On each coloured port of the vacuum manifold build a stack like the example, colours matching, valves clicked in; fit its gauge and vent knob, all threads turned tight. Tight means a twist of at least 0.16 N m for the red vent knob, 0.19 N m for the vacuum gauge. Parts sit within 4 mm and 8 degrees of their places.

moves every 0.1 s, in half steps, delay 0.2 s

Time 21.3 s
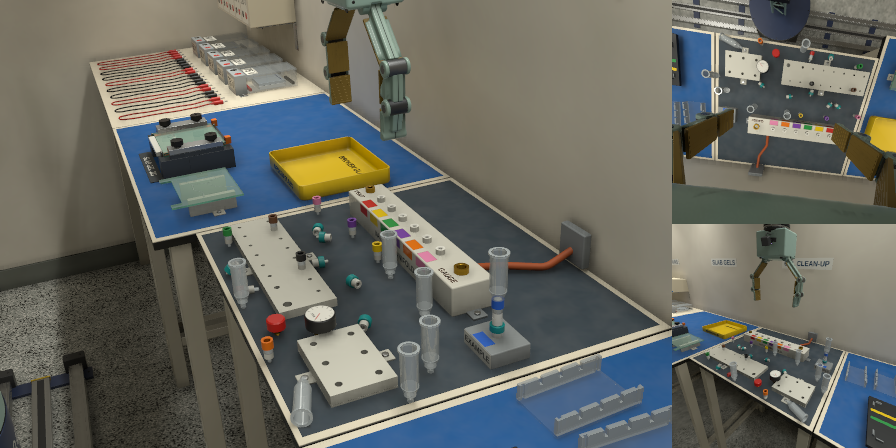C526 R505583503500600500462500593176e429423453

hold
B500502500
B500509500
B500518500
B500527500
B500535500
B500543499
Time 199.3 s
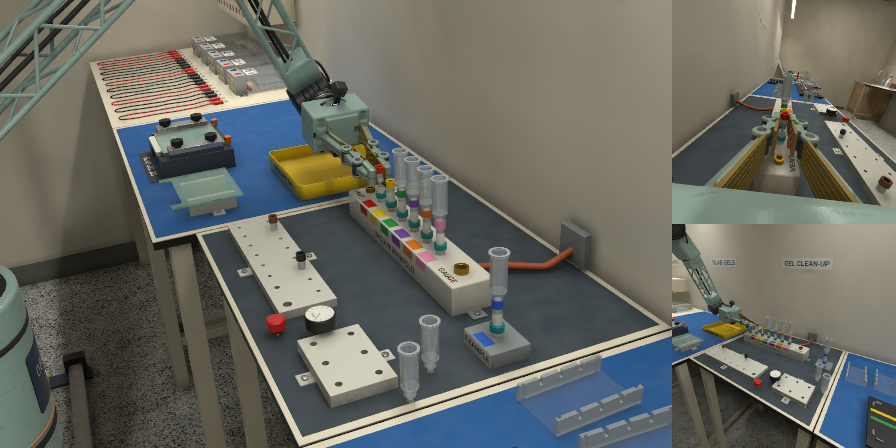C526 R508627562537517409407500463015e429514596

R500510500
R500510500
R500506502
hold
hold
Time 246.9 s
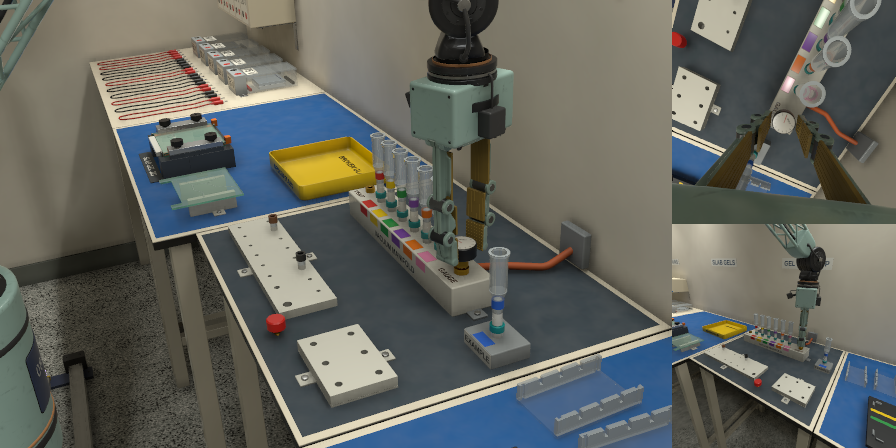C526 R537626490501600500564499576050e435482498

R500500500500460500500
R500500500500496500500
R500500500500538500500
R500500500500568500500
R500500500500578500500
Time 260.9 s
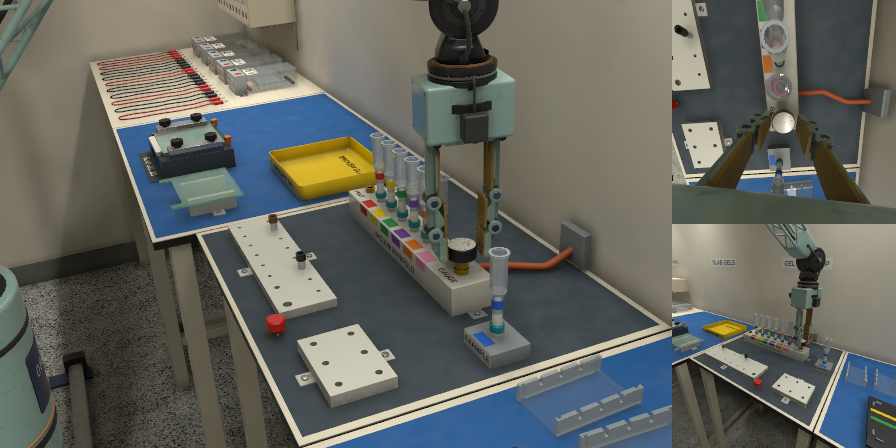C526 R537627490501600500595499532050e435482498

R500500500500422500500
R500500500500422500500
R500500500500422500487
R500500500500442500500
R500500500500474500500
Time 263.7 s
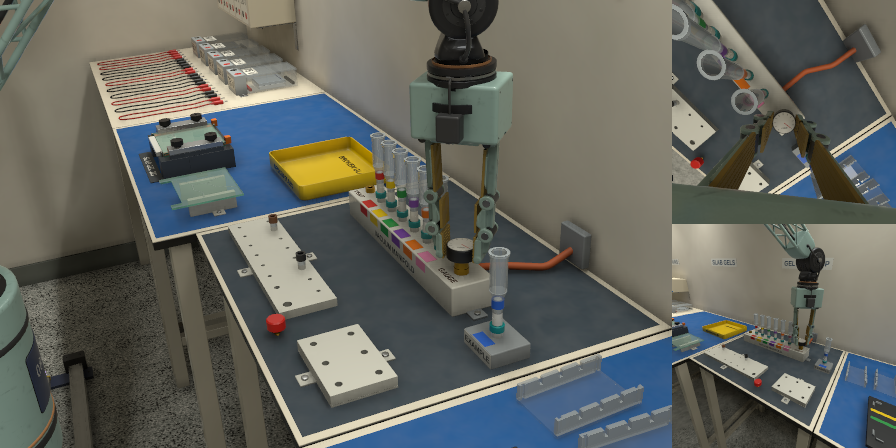C526 R537627490500600499591499458045e435482498

R500500500500422500500
R500500500500422500500
R500500500500422500500
R500500500500422500500
R500500500500422500500
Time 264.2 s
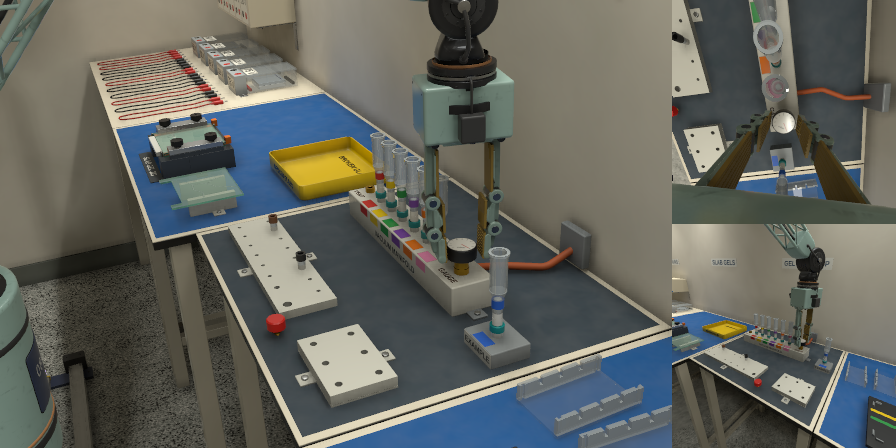C526 R537627490501600500598499519051e435482498

R500500500500422500500
R500500500500422500500
R500500500500422500500
R500500500500432500487
R500500500500460500500
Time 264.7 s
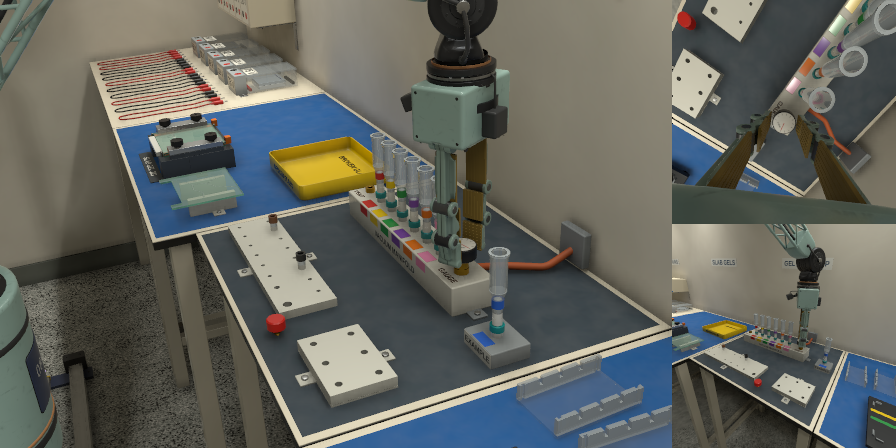C526 R537627490501600500552499586051e435482498

R500500500500496500500
R500500500500538500500
R500500500500568500500
R500500500500580500493
R500500500500580500504
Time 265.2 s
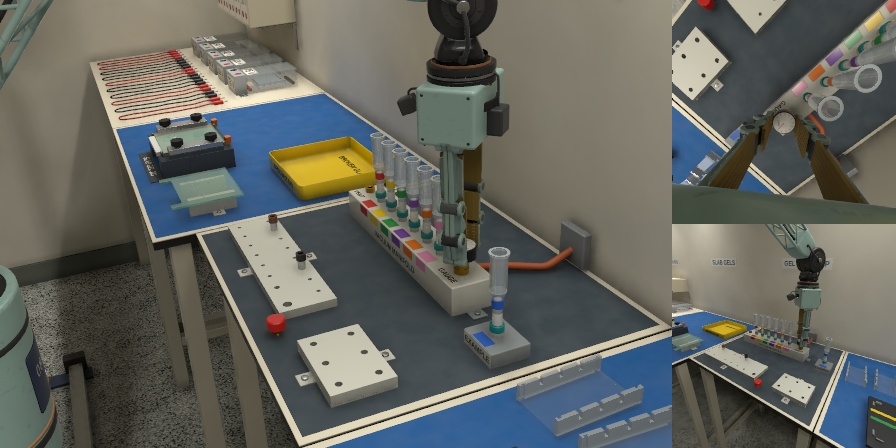C526 R537627490501600500560499580042e435482498

R500500500500578500500
R500500500500578500500
R502500500500580500500
R502500500500580500500
R502500500500578500500
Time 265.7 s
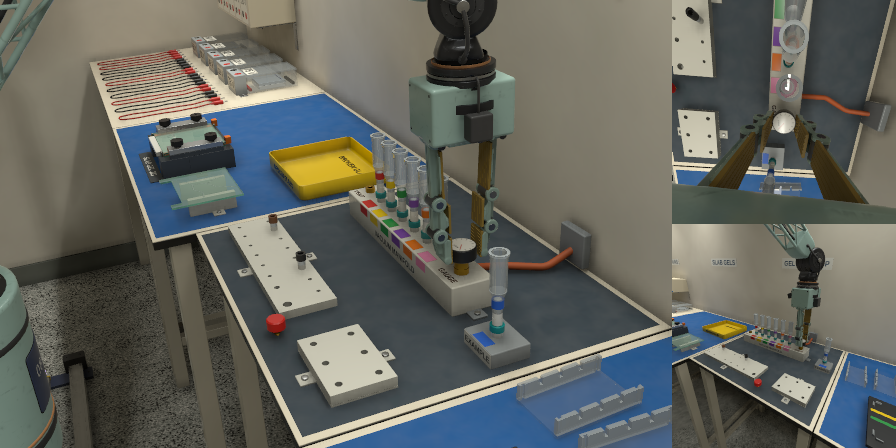C526 R537627490501600499597499524042e435482498

R502500500500578500500
R502500500500564498510
R502500500500536498509
R502500500502500498500
R500502500502462500500
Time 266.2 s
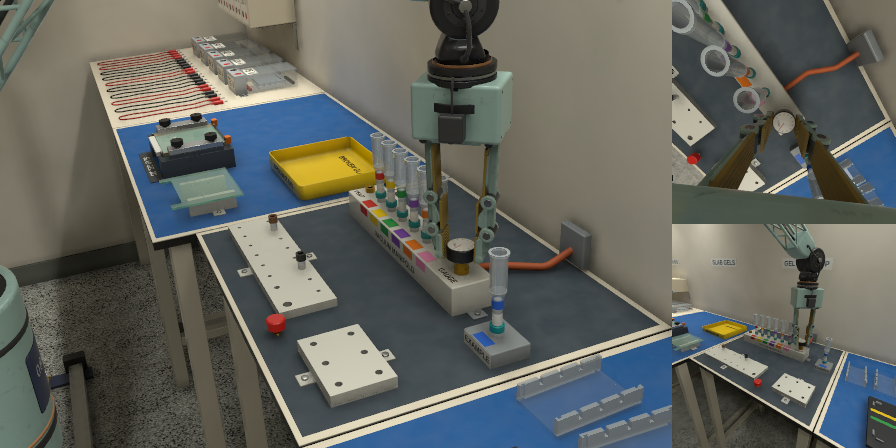C526 R537627490500600499592499460045e436482498

R500500500500440500500
R500500502500432500500
R500500500500444500486
R500500500500470500500
R502500500500500500500
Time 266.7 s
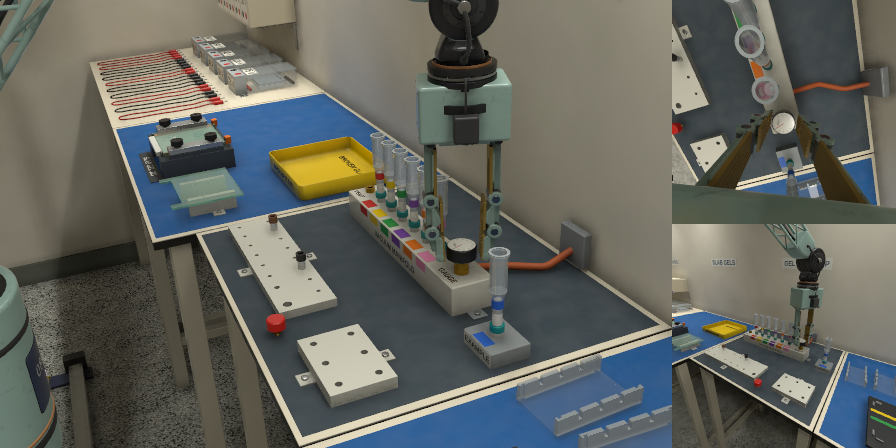C526 R537627490500600500600500506043e435482498

R502500500500524500500
R502500500500538500493
R502500500500542500500
R502500500500536498500
R502500500500522498500
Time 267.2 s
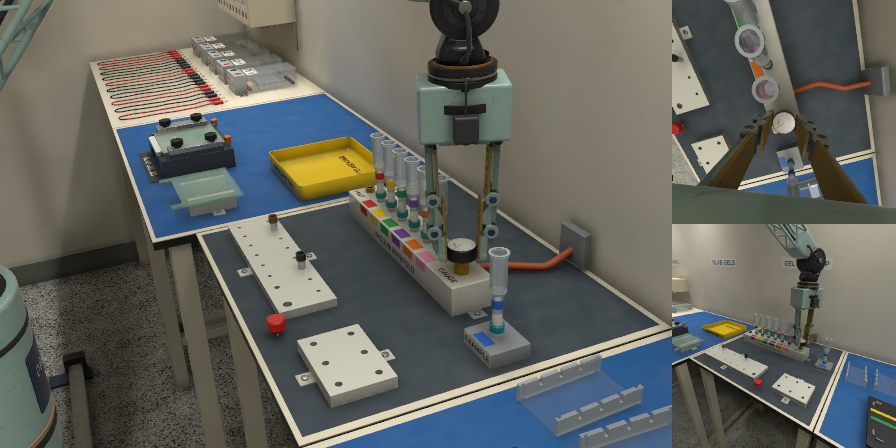C526 R537627490500600500600500492043e436482498

hold
hold
R500500500500500500504
hold
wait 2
R500500500500500500510
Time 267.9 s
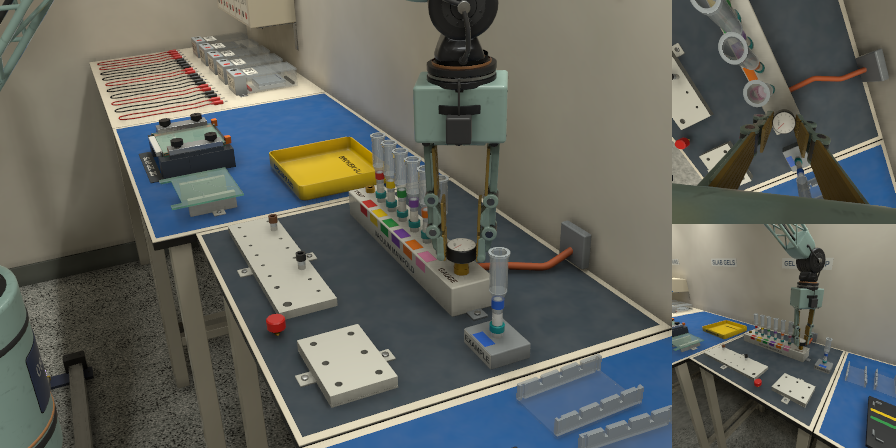C526 R537627490500600500598500480042e435482498

R500500500500500500509
hold
hold
hold
hold
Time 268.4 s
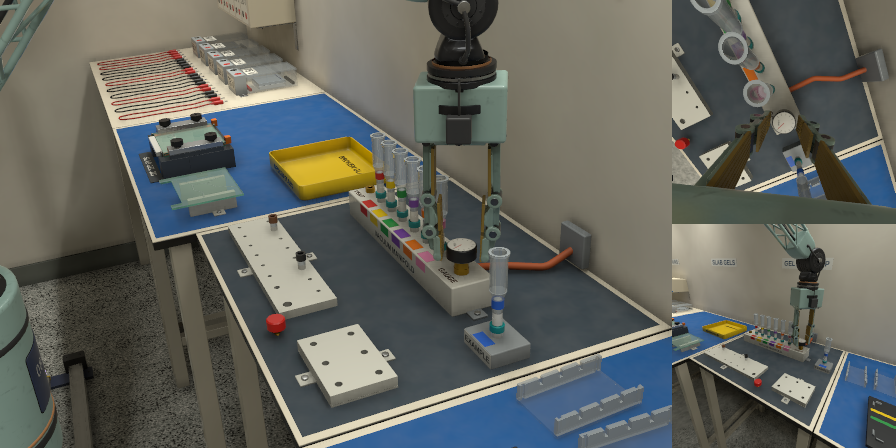C526 R537627490500600500598500481052e435482498

R498482500500502500500
R492462497500502500490
R461454490
R425462482
R398468476500498500500
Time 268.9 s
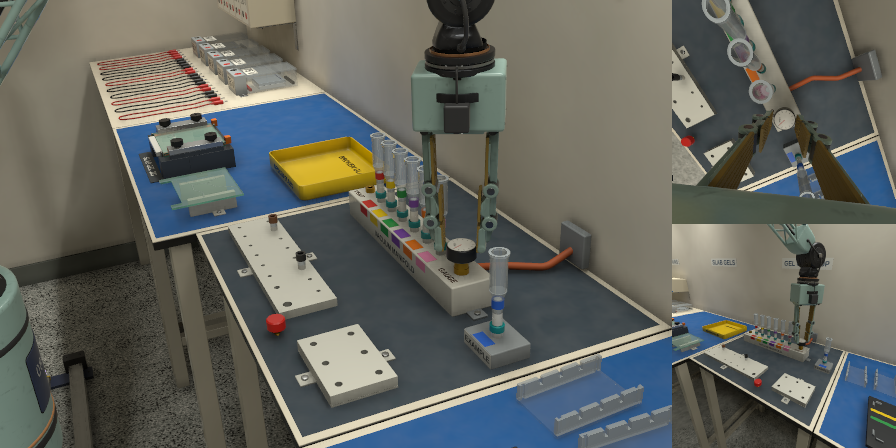C526 R536622490501600500598499480041e433480498

R384482470500496502500
R376492470500496502500
R374500469500496504500
R376514470
R380530470499496506500
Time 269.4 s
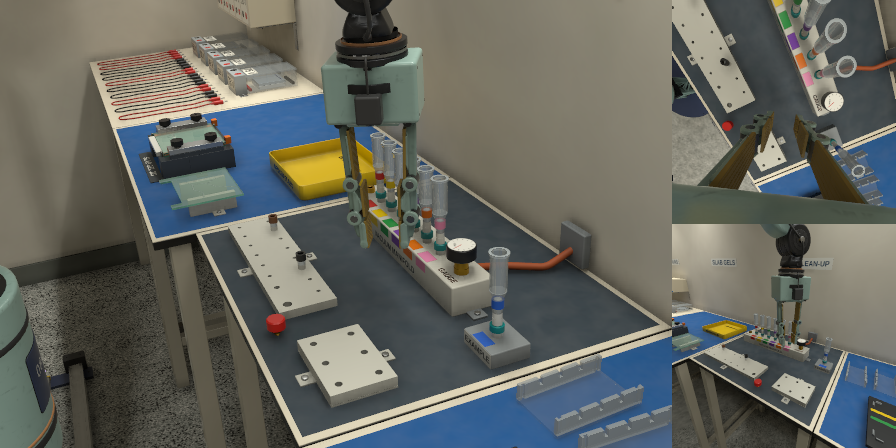C526 R503617482503600500598497483042e406462495

R390544471
R402554474499496506500
R422556480
R439552486500498504500
R463542490
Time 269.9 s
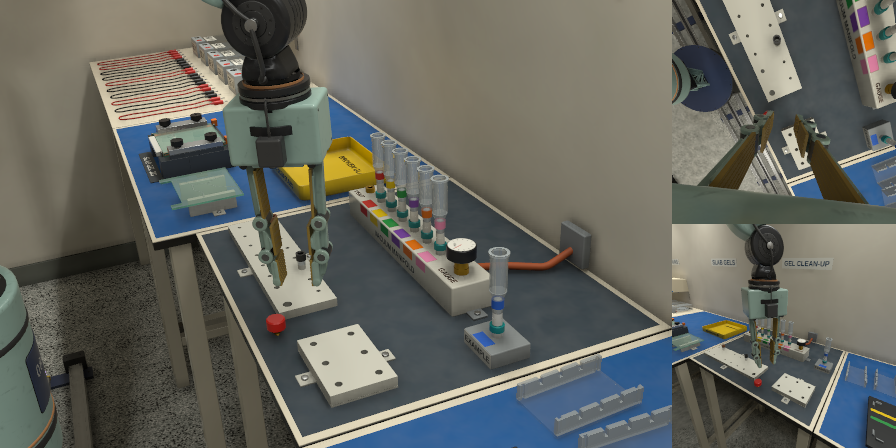C526 R475629475502600500599498486042e395457492

R482530496
R494518499
R496506500
hold
R500500500
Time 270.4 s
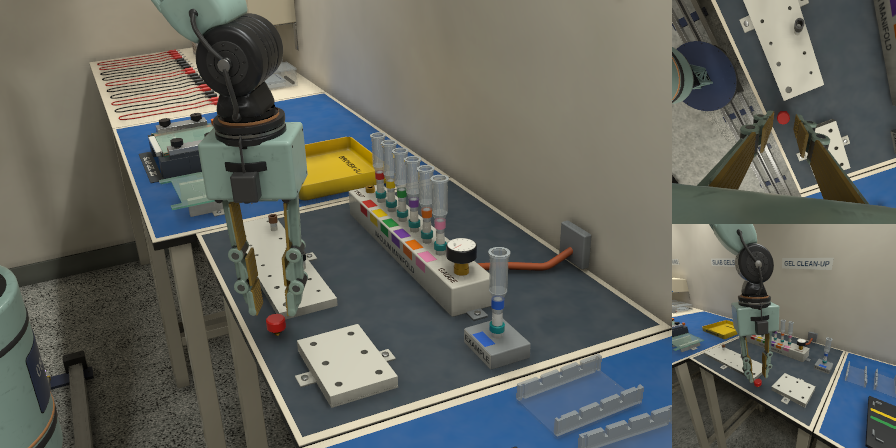C526 R469636474501600500599499486042e397458490

hold
hold
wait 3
R500510500
R500522500
R500528500
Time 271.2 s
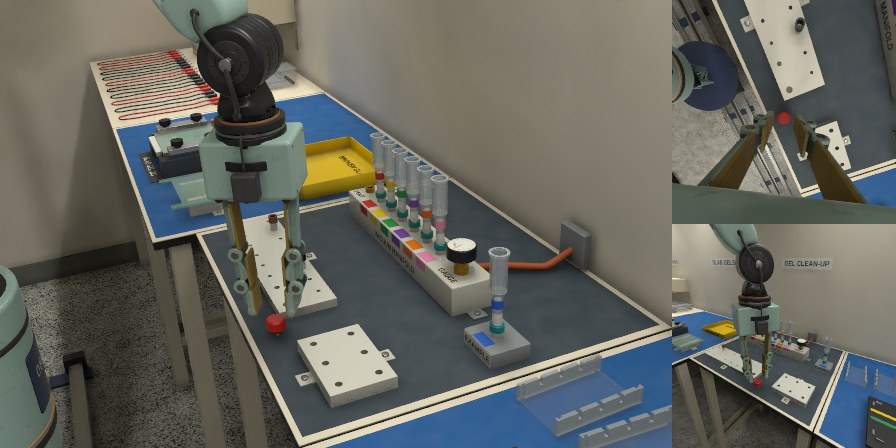C526 R469636474500600500599500486042e398458490

R500526500
R500522500
R500516500
R500508500500500500500
hold
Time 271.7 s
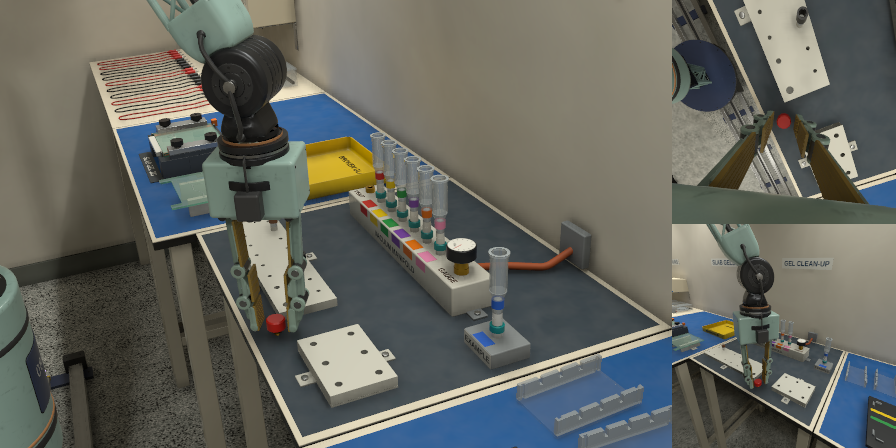C526 R469643474500600500599500486042e403461489

R500500500500500500480
hold
hold
hold
hold
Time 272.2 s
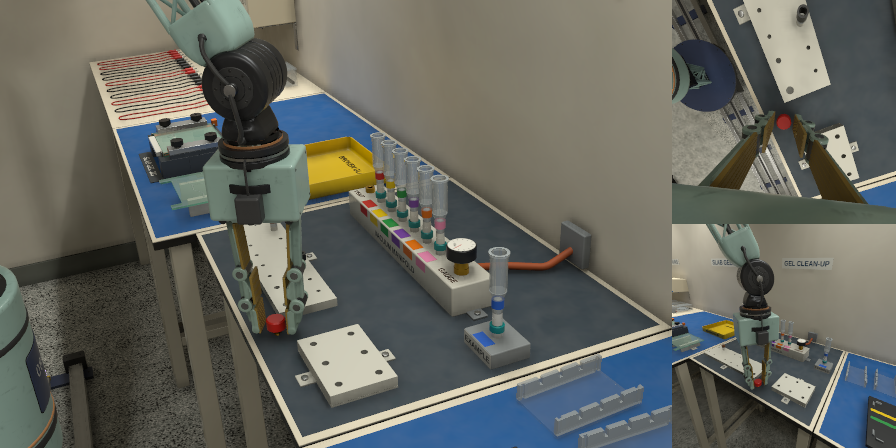C526 R469643474500600500599500486027e404461489

hold
R500500500500500500493
hold
R500500500500500500504
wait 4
R500482500
R500460500
R498432500
R500414500
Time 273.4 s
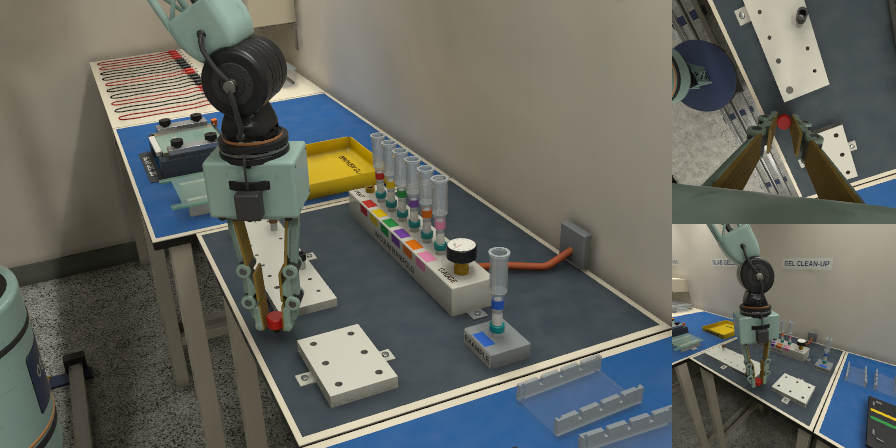C526 R469641474500600500599500486026e403461489

R500394500
R500382500
R500376502
R502376504502498502500
R503378506502492504500
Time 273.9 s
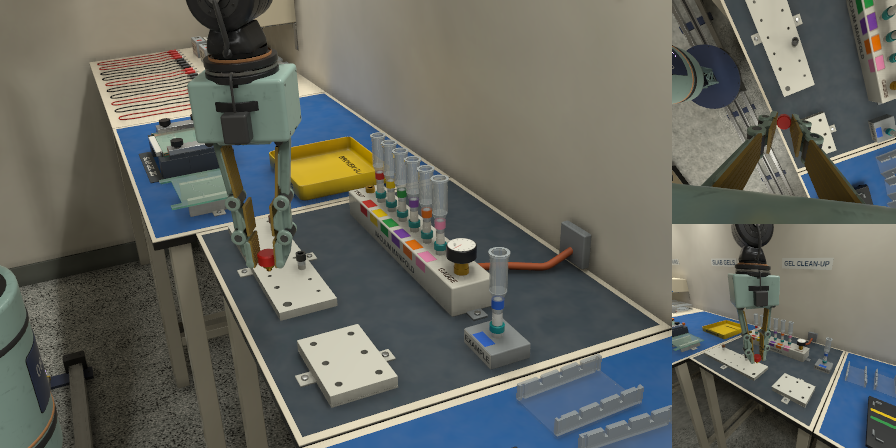C526 R469610474501600500599499486026e379450495

R505382513502486502500
R516400540500482502500
R527424569500480502500
R539460596500478502500
R541486611502474502500
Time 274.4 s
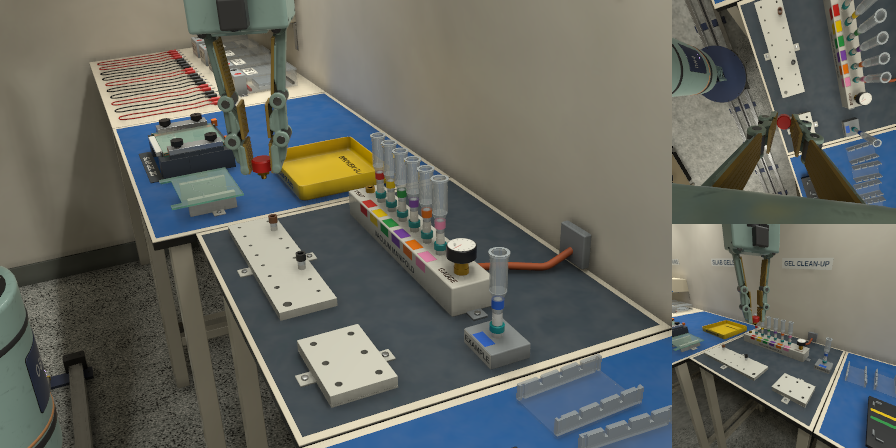C526 R472581482501600499600499499026e366446500

R544500619504472500500
R544502619504472498500
R544502619506472499500
R544504619506472499500
R546504619506470499500
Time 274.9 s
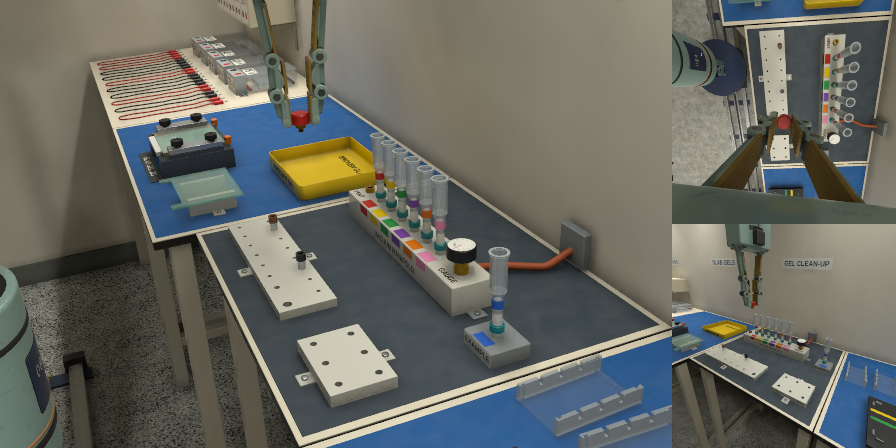C526 R483578510499600498598501522026e373448507

R544502619504468498500
R544502619504468498500
R544502619504470498500
R544504619506472499500
R545512617506472499500
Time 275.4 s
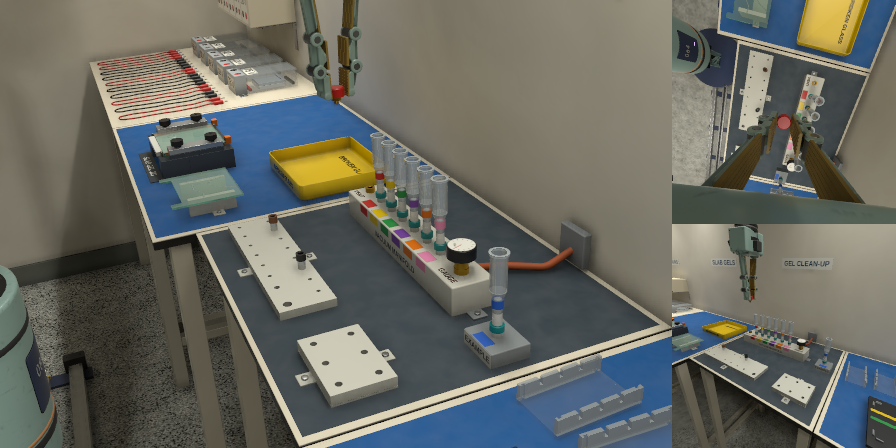C526 R496578545500600498586502551026e388454521

R536540598504472498500
R528572577504472498500
R517602546504474498500
R508620521504478496500
R503622506504480496500
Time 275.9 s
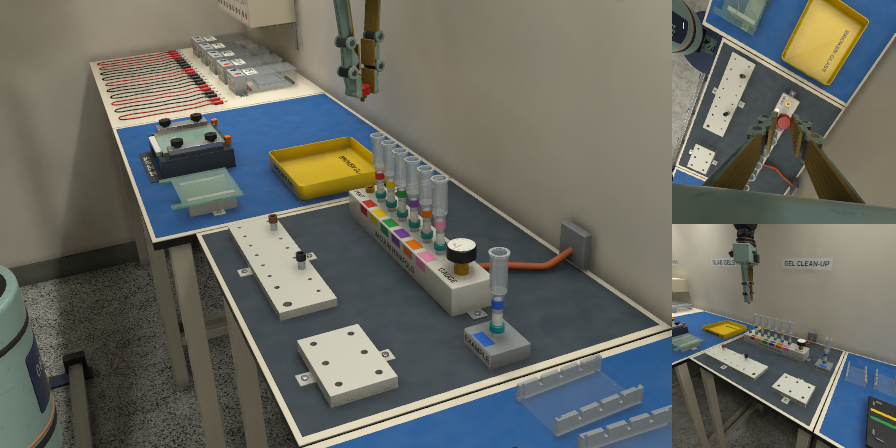C526 R505592568499600498570502571026e403462533

R502612502502482496500
R500594500500488498500
R498578500500492498500
R498556500
R500536500500498500500
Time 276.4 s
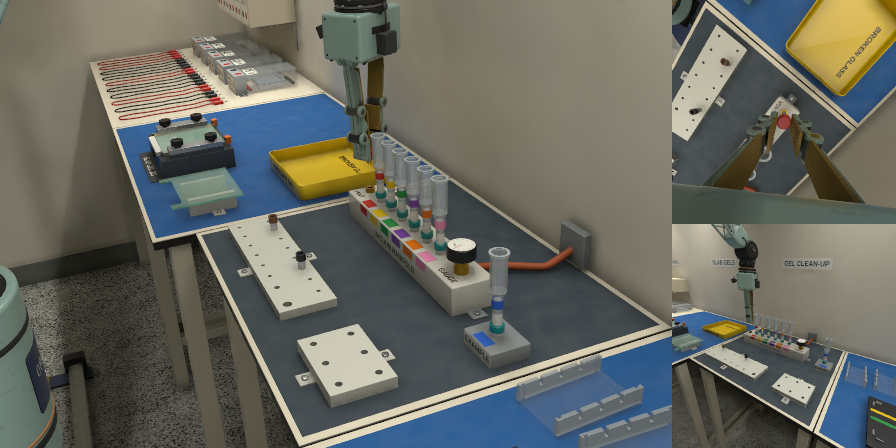C526 R505620569500600500560500580026e413469537

R500518500500498500500
R500508500
hold
hold
hold
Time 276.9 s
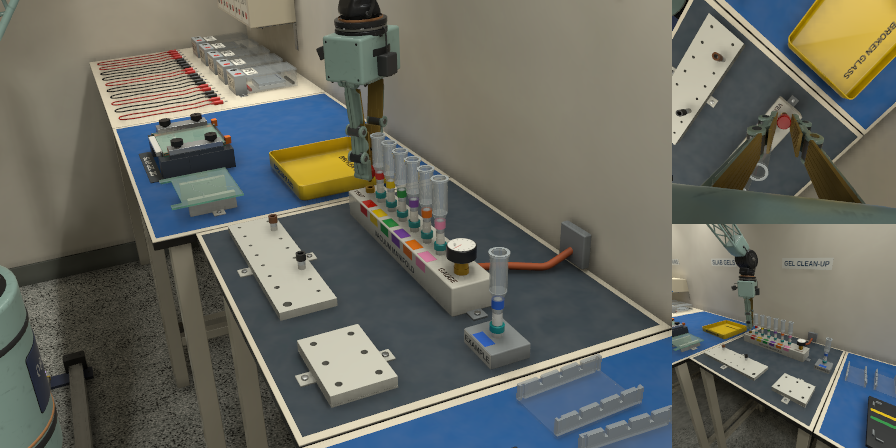C526 R505626569501600500559500581026e416471537

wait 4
R500508500
R500516500502500500500
R500520500
R500516500
R500510502
